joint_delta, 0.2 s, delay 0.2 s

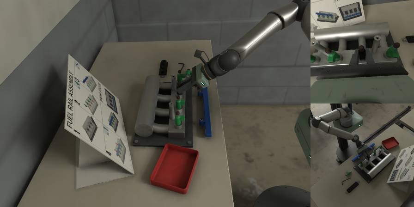R joints 86 70 80 128 43 -37 76, 576 -172 86, 82 0 -57, 0 -100 0, 20. Torso joints 516. Camera 542 707 729, 12 -77 -63, -99 -10 -8

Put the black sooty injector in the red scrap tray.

R502479506500515512489480
